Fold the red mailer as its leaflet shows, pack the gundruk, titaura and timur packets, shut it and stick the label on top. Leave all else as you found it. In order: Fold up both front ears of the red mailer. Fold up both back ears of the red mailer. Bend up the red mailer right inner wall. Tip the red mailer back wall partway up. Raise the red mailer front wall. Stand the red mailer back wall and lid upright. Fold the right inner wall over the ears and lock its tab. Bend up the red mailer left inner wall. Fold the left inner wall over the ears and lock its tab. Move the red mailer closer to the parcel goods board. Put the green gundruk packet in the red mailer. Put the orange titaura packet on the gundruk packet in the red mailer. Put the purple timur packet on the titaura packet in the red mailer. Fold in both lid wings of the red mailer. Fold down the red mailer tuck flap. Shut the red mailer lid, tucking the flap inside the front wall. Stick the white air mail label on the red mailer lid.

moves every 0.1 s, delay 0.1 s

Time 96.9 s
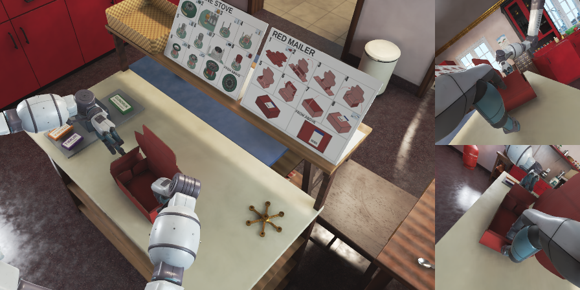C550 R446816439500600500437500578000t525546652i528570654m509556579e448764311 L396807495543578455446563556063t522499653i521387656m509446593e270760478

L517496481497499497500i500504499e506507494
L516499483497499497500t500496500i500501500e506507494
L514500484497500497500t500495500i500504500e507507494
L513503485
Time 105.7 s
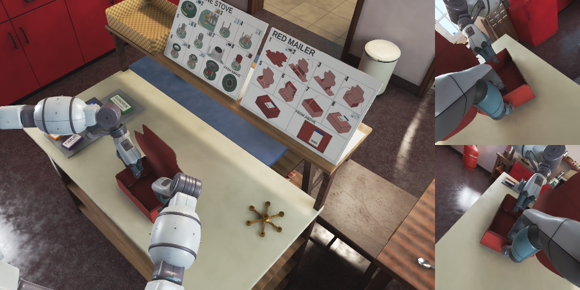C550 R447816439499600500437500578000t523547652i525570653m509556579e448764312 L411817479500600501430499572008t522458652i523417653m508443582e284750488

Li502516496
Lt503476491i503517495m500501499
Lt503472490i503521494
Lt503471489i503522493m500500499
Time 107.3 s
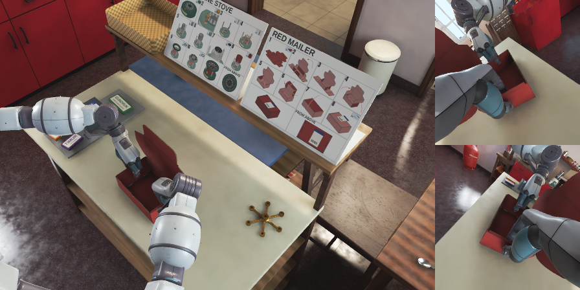C550 R447816439500600500437500578000t522547652i525570653m509556579e448764312 L410817479505600496430506571004t522454651i523418653m508442578e283752487

L499511501t502475490i504523492
L499513501
L499514501
L499515501
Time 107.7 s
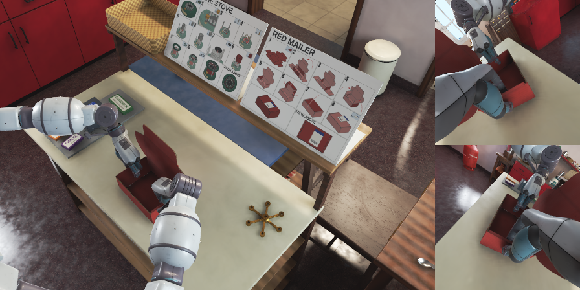C550 R447816439500600500437500578000t522547652i525570653m509556579e448764312 L410818479505600497430506571004t523455651i523419653m508442578e283752487

L499517501
hold
hold
Rt506525489 L499518501498499501500t502480493i503517495
L499519501499499501500t501483494i502514496
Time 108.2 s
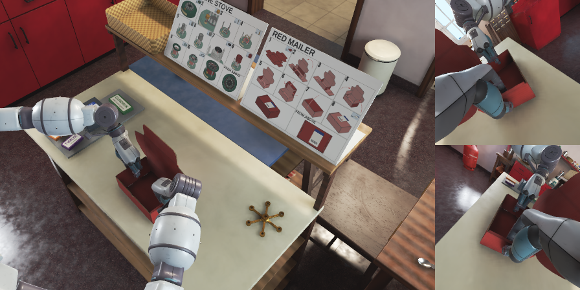C550 R446816439500600500437500578000t522547652i525570653m509556579e448764312 L411818479505600497430505571004t523455652i524420653m508442577e283752487

L499521501500499502500t501486495i501511497
L499522501t501487496i501508498
Lt500488497i500506499
L498521502498500501500t500489497i500504499
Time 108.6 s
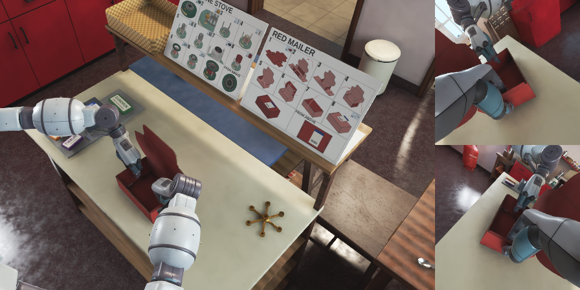C550 R446816439499600500437500578000t522547652i525570653m509556579e448764312 L411818479504600499430503571005t522458652i524422653m508443576e283752487

hold
Lt500489497i500502500
Lt501486496i501505499
L497519503t502477492i502514496m500501504
L497517503t502472489i503519493
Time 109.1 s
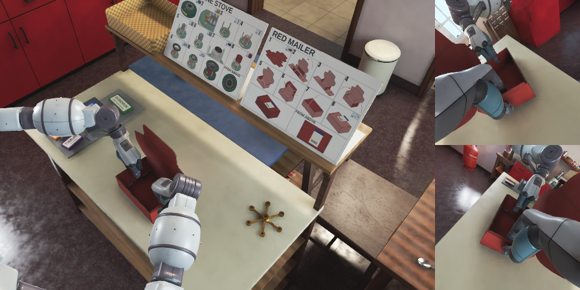C550 R446816439499600500437500578000t522547652i525570653m509556579e448764312 L411818479504600500430503571004t522458652i524423653m508443575e284752487

L497516502498499502500t503470489i504520493
L498514502m500501503
L498513502i503519493
L498511502
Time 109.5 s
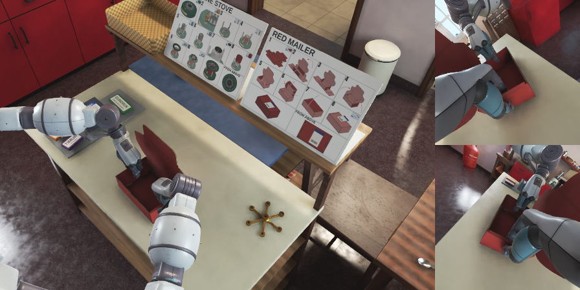C550 R446816439499600500437500578000t522546652i525570653m509556579e448764312 L411818479503600501430501571002t522456652i525424652m509443576e284751487

L498510502
L498509502
L498509502498500501500
hold
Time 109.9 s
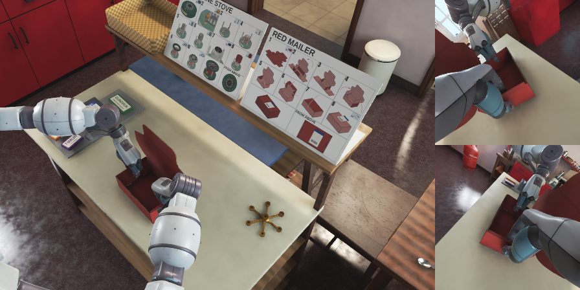C550 R446815439499600500437500578000t523546652i525570653m509556579e448764312 L411818479502600501430501571002t522455652i524424653m509443576e284751487

hold
L499510501
L499512501
L499513501
L499514501497499501500
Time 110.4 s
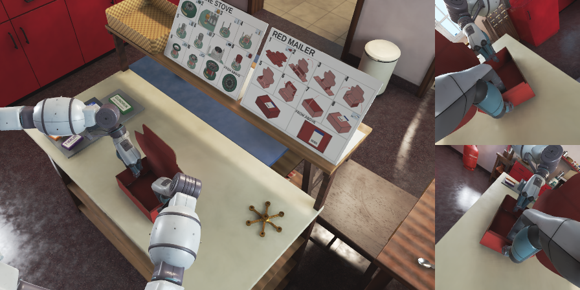C550 R447815439500600500437500578000t522547652i525570653m509556579e448764312 L411818479502600501430501571002t522455652i524424652m509443576e284751487

Rt506525490i505474488 L499516501
L498517501
L498519501
L498520501
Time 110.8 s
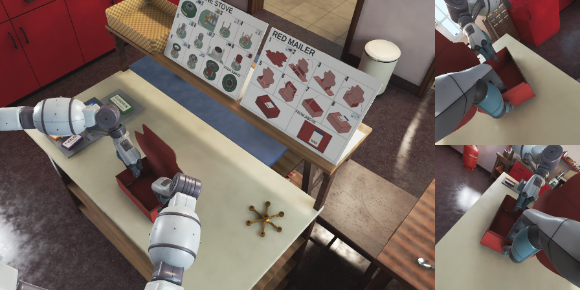C550 R446815439500600500437500578000t522547652i525570653m509556579e448764312 L411818479502600501430501571002t522456652i524425652m509443576e284751487

hold
hold
hold
L498521501t502476491i502514495
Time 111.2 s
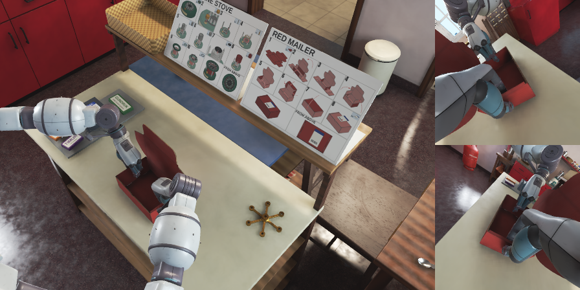C550 R446815439500600500437500578000t522547652i525570653m509556579e448764312 L411818479502600502430500571002t522456652i524425652m509443576e284751487

L498521501497499501500t502479493i502510497
L498522501t501481494i501508498
L498522501497500501500t501483494i501506498
L498523502497500502500t501484495i501505499
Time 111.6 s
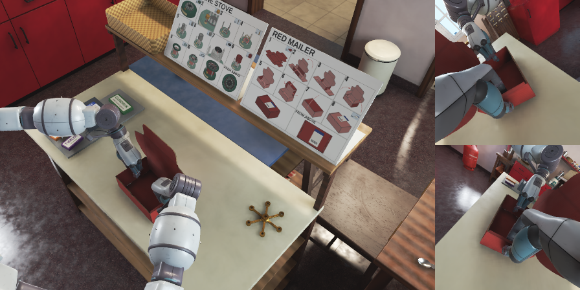C550 R446815439500600500437500578000t522547652i525570653m509556579e448764312 L411818479501600503430499571002t522457653i524426652m509443575e284751487

Lt501485495i501504499
L498523502497499501500i500503499
Lt501486496i500502499
L497522502
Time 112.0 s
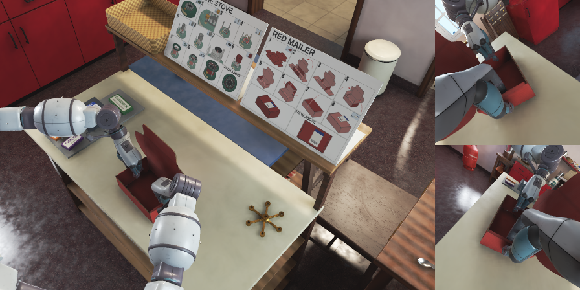C550 R446815439500600500437500578000t522547652i525570653m509556579e448764312 L411819479501600504430498571002t522458653i524426652m509443575e285751487

Li500501500
Li500501500
hold
Lt501486496
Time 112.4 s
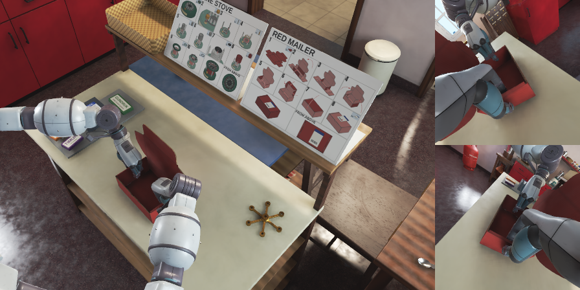C550 R446815439500600500437500578000t522547652i525570653m509556579e448764312 L411819479501600503430498571003t522458653i524426652m509443575e285751487

Lt501483495i501504499
L497519502t502473490i502513495m500501505
L497517502t503470488i503516493m500501504
L497515502t503468487i503517493
L497513502495499500500t503468488
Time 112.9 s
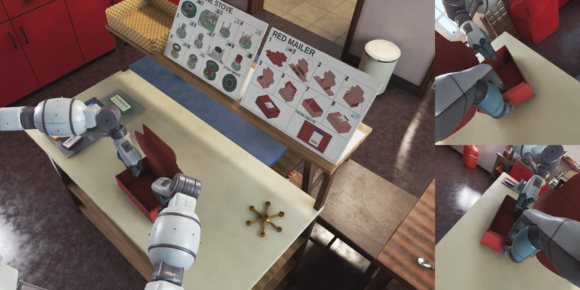C550 R446815439499600500437500578000t522546652i525570653m509556579e448764312 L411819479500600504430498571000t522457653i525431650m509443576e285751487

L497511502i502513495
L497509502
L498507502
L498506502
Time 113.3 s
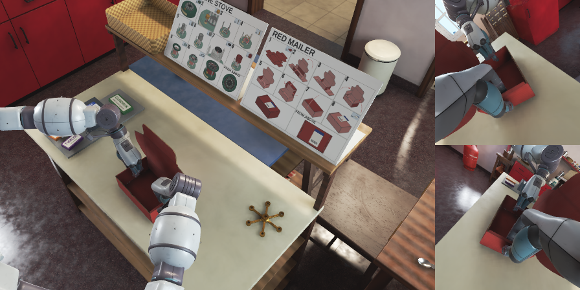C550 R446815439499600500437500578000t522546652i525570653m509556579e448764312 L411818479501600502430499571000t522455653i525430651m509442577e284751487

L498505501496499499500i503514494
hold
hold
Li502515494m500502501
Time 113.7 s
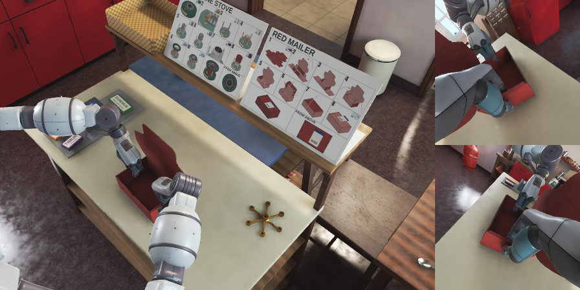C550 R447815439500600500437500578000t522547652i525570653m509556579e448764312 L411818480502600502430500571000t522455653i525430651m509442577e284751487

Lt503472489i501512495
Lt503476491i501508497
L498506500t502479492i500505498
Rt505525490 L498509500t502481494i500503499
L499511500t502483494i500502499
L498514500498500501500t502484495i500501500
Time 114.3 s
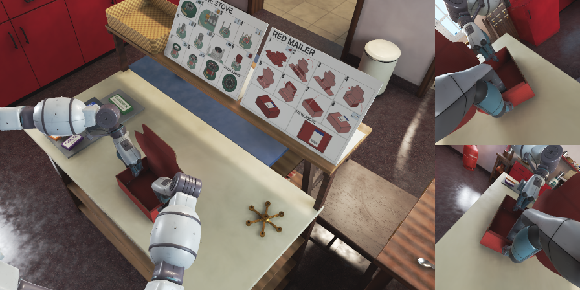C550 R447815439500600500437500578000t522547652i525570653m509556579e448764312 L411818479502600501430500571000t522456653i525430651m509442577e284751487

L498517500t501484495
L498519500t501485495i499500500
L498521500498499501500
L498521501t501485495
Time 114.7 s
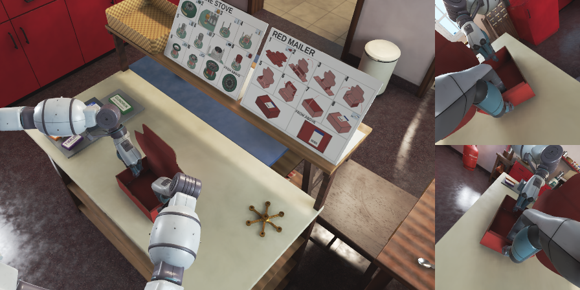C550 R447815439500600500437500578000t522547652i525570653m509556579e448764312 L411819479501600502430499571001t522457653i525428652m509443576e285751487

L497521501i500501500
Li500501500
Lt501485496
hold
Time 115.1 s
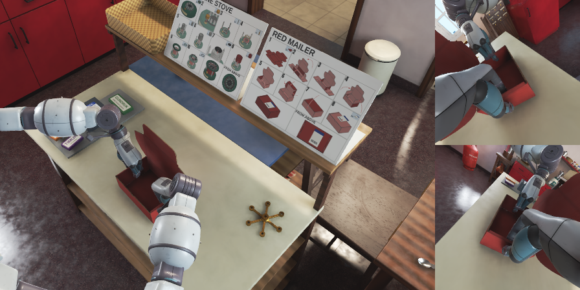C550 R446816439499600500438500578000t522547652i525570653m509556579e448764312 L411819479501600503430498571002t522458653i524427652m509443575e285751487

Lt502481494i501504498m500501504
L497518502t503472490i502513495m500501505
L497516502t503467487i503517493m500501504
L497514502495499500500t504466486i503517493e497503498
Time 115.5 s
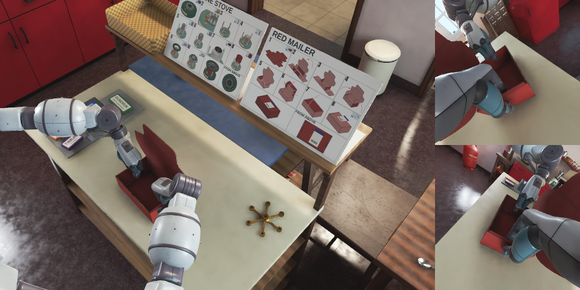C550 R446816439499600500438500578000t522547652i525570653m509556579e448764312 L411819479500600504430498571000t522457653i525432650m509443576e285751487

L497512502
L497510502495500499500i502512495
L497508502
L497507502495499499500
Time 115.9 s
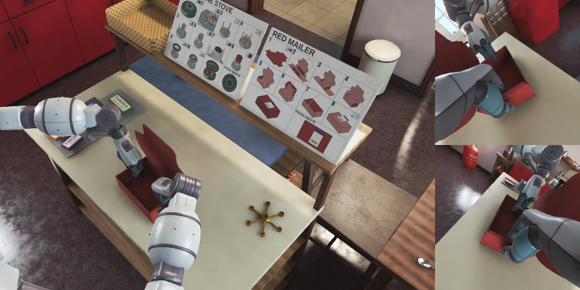C550 R446815439499600500437500578000t522547652i525570653m509556579e448764312 L411819479501600502430499572000t521457653i525433650m509443576e284751488

L497505502
hold
hold
L498505501t504468487
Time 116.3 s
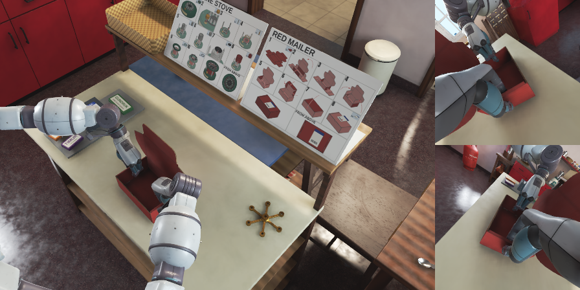C550 R447815439499600500437500578000t522547652i525570653m509556579e448764312 L411818479502600501430500571000t521456653i525432651m509442577e284751488

Li503513494
hold
L498507501
L498509501m500502501
L498511501
L498513501
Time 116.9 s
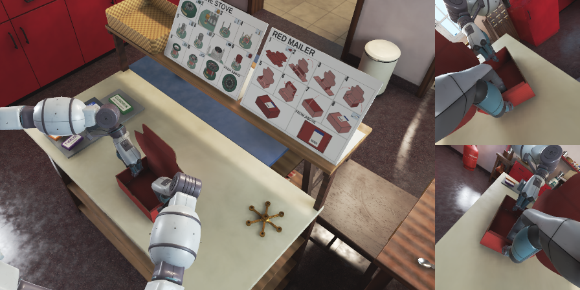C550 R446815439500600500437500578000t522547652i525570653m509556579e448764312 L411818479502600501430501571000t521456653i527433651m509442577e284751487

L498514501i501513494
L498516501497499501500
L498518501
L498519501
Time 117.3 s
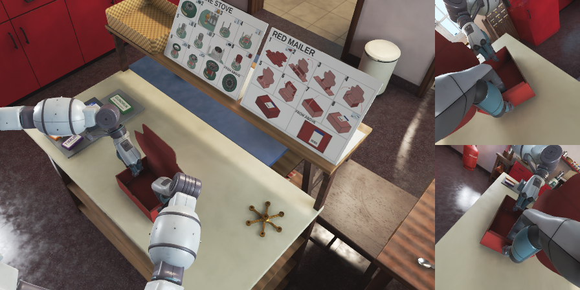C550 R446815439500600500437500578000t522547652i525570653m509556579e448764312 L411819479502600502430500571000t522456653i525433650m509442576e284751487

R501503500 Li502512495
L497519501
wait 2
L497520501t503471489i501508497
L498521501496499501500t503474490i501506498
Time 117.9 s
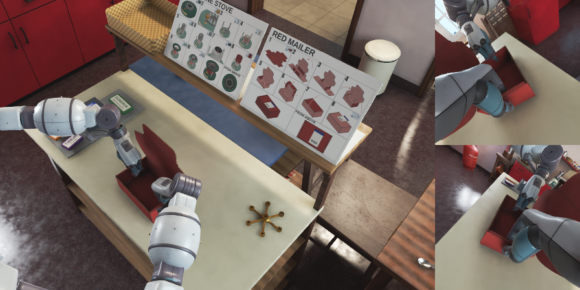C550 R446815439499600500438500578000t522547652i525570653m509556579e448764312 L411819479501600503430499571000t522457653i525433650m509443576e285751487

L498522501t502476492i500504499
L497523501497499501500t502477492i500502499
Lt502478493
Lt502479493i500501500
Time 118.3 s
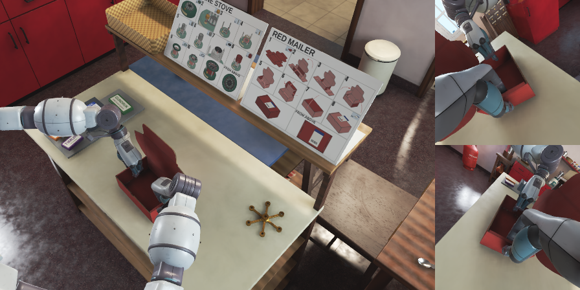C550 R446815439500600500438500578000t522547652i525570653m509556579e448764312 L411819479500600504430497571000t521457653i525433650m509443576e285751488

Li500501500
Lt502480493
Lt502480494i500501500
Lt502481494i500499500
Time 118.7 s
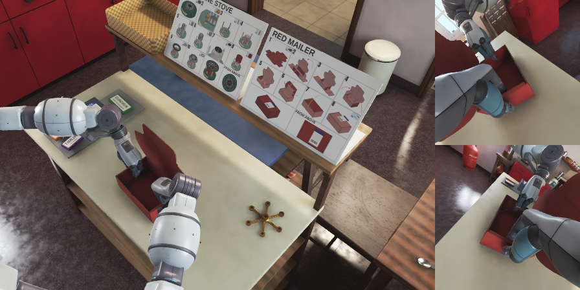C550 R446815439499600500438500578000t522547652i525570653m509556579e448764312 L411819479500600504430497571000t521457653i525432651m509443575e285751488

L497523501t501483495i499498500
Lt501484496i499497501
L497523501t501485496
L497523501t501485496i499499501
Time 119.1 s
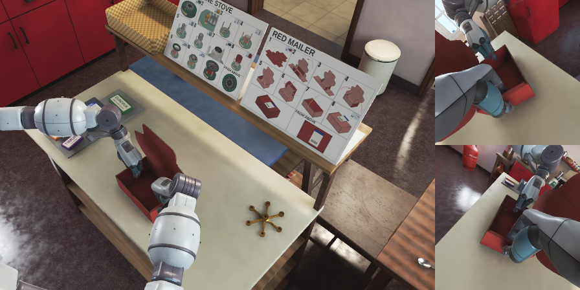C550 R446815439499600500437500578000t522547652i525570653m509556579e448764312 L411819479500600504430497571003t521458654i524427653m509444574e285751487

L497523501t501485496i500499500
Lt501486496
hold
hold
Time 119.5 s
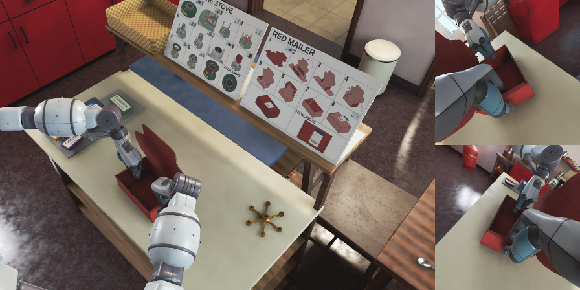C550 R446815439500600500437500578000t522547652i525570653m509556579e448764312 L411819479500600504430497571004t521459654i524425653m509444574e285751487

Rt505524491i505473487
hold
hold
hold
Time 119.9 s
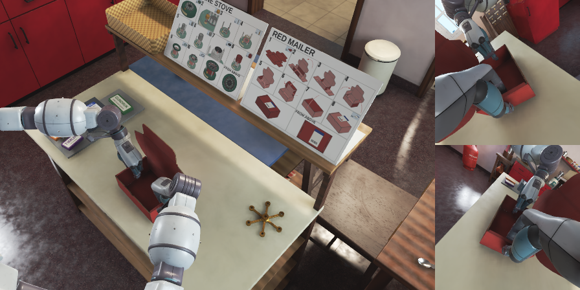C550 R446815439500600500438500578000t523547652i526570654m509556579e448764312 L411820479500600504430497571004t521459654i524425653m509444574e285751487

hold
hold
hold
hold
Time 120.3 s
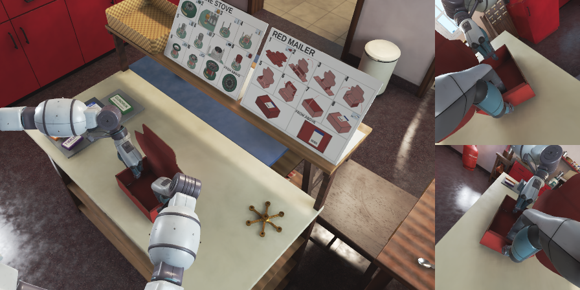C550 R446815439500600500438500578000t523547652i526570654m509556579e448764312 L411820479500600504430497571004t521459654i524425653m509444574e285751487

hold
L497519502495500500500t501483495i500503499m500501505
L496517502t503473491i502512496m500501506
L496515502t504465486i503520492
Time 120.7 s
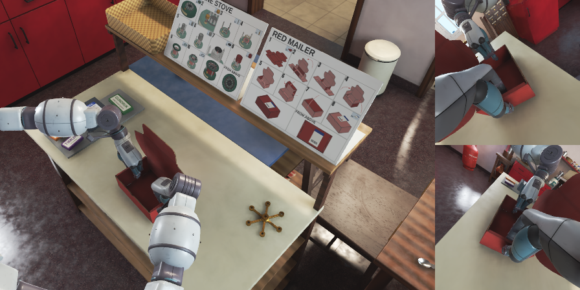C550 R446815439500600500438500578000t523547652i526570654m509556579e448764312 L411819479500600503430498571003t521458654i524427652m509444575e285751487

L497513502495499499500t504465486m500501505
L497511502t504464486i503520492m500501504
L497509502
L497507502m500501503
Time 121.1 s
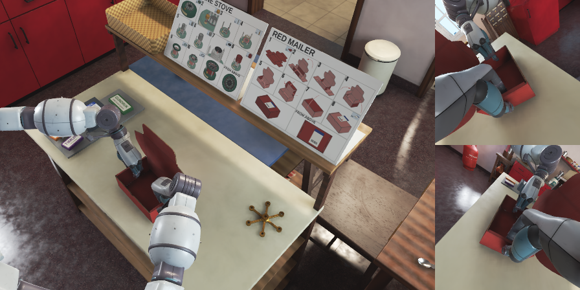C550 R446815439500600500438500578000t523547652i526570654m509556579e448764312 L411819479501600502430499571002t521458654i524428652m509443576e284751487

L497505501
L497505501496499499500
hold
hold
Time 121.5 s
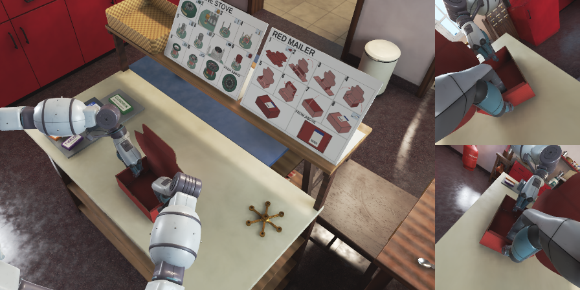C550 R447815439500600500437500578000t523547652i526570654m509556579e448764312 L411819479502600501430501571001t521457654i524428652m509443576e284752487

L498505501
hold
L498505501496500500500
R500505499 L497504501495500499500
L497504502495499498500
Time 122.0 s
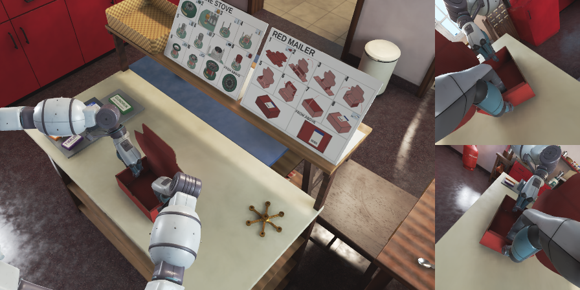C550 R447815439500600500437500578000t523547652i526570654m509556579e448764312 L411819479503600500430502572001t521457654i525429652m509442577e283752487

R500505499 L497503502495499498500
R501505499 L497503502495499498500i503517493
R501506499 L497503502495499498500t505465485
L497502502495499498500
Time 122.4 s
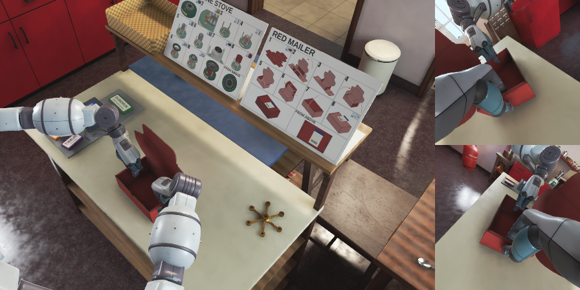C550 R447816439499600500438499578000t523547652i526570654m509556579e448764312 L410819479505600498430505571002t521458654i525430652m509442578e282752487

R500505498 L497502502494499498500
hold
hold
L499506500498500500500t504469487i503514494
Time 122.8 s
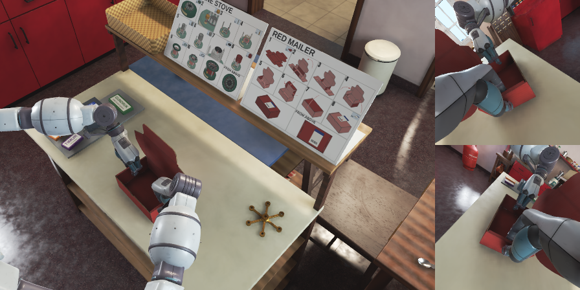C550 R447816439500600500438499578000t523547652i526570654m509556579e448764312 L410818480507600495430509571000t521455653i525431651m509442578e281753486

L499508499t504470488
L499510499498499501500t504471488i502512495
L499512499498499502500
L500514499498500502500t503472489
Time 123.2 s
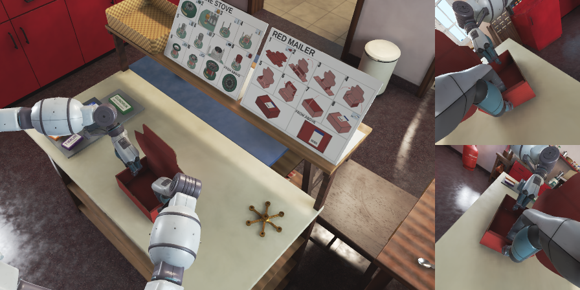C550 R446816439500600500438499578000t522547652i526570654m509556579e448764312 L410818480506600497430507571000t521455653i525431651m509442577e282752486

L500515499498500502500i502511495
L499515499
Lt503473489
Li502510496
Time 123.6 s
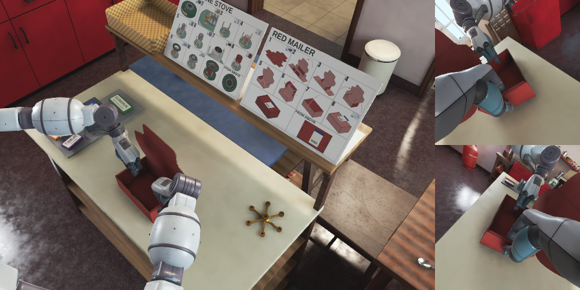C550 R446816439500600500438499578000t522547652i526570654m509556579e448764312 L410818480505600497430506571000t521455653i525431651m509442577e282752486

hold
hold
Rt506523491
L499515499t503474491i501509497
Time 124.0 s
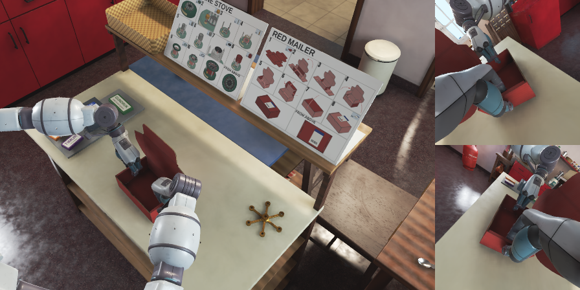C550 R446816439499600500438499578000t522547652i526570654m509556579e448764312 L410818480505600497430505571000t521455653i526431651m509442577e282752486

L500517499498499501500t503476492i501507498
L500518499499499502500t502478492i500505498
L500520498499500503500t502479493
L500522498499500503500t502480493i500504498
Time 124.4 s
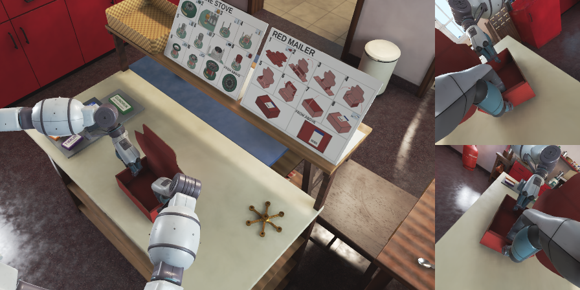C550 R446816439500600500438499578000t523547652i526570654m509556579e448764312 L410819480504600499429503571000t521455653i525431652m509443577e283752487

Li500503499
Lt502481494
hold
Li500502499
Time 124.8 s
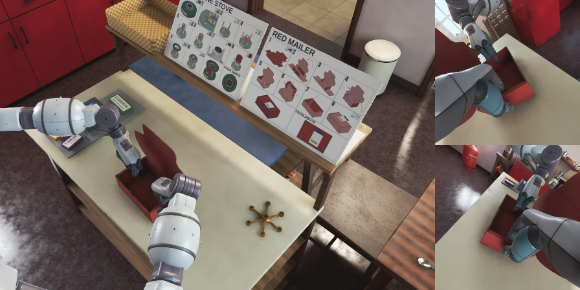C550 R446816439500600500438499578000t523547652i526570654m509556579e448764312 L410819480503600501430501571000t521456653i525431651m509443576e284752487

Lt502481494
hold
hold
hold
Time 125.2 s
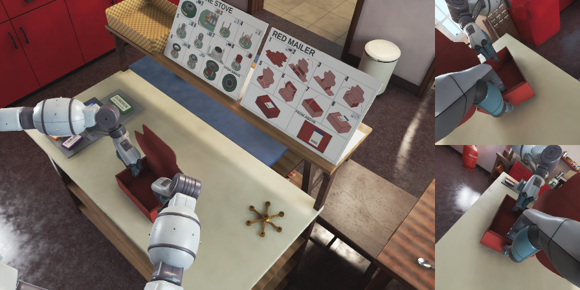C550 R446816439500600500438499578000t523547652i526570654m509556579e448764312 L410819480503600501430501571000t521456653i525431651m509443576e284752487

Li500502500
Rt505521492i503475489 L499518499t502482494
R501502499t505517494i502479491 L500507500498500500500i500501500
R500498499t504514495i501481492 L500495500499500500500t502483495e497495503
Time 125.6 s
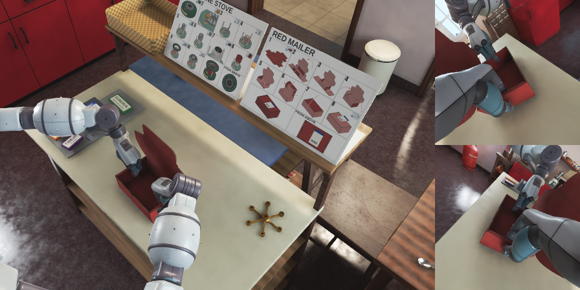C550 R446816439499600500438499578000t524547652i526570654m509556579e448764312 L410819480502600501430501571000t521455653i525430652m509443576e283752487

R503492502500499500500t504512496i501483493 L501488501499499500500
R506486506500498499500t505512496i502486494 L503484502499498499500i501505498
R508491510500496500500t504512496i502487495 L503491503499496500500
R508500513500495501500t504512497i502488496 L503499506499495500500t501487496
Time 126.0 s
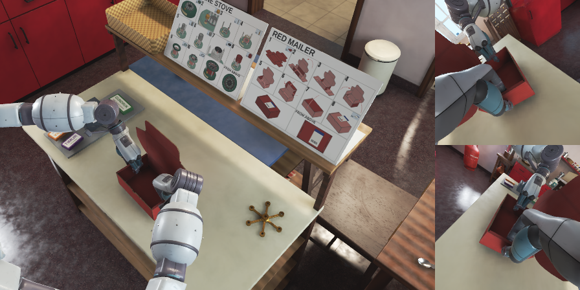C550 R449811442500600501434500575000t523545653i525569653m509556579e450762315 L411813482502600502427500568000t522453653i525428652m509444578e283749489

R506504510t504511497i502489496 L503503505499496500500
hold
Ri502490496
R498502498
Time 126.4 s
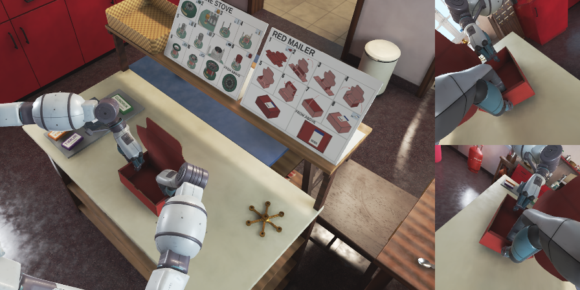C550 R451811444500600500433500574000t523544653i525569653m509556579e451762318 L412813483502600501425501567000t521453653i525428652m509444578e283749489

Rt503511497
B504504500
B512512500
B520520501
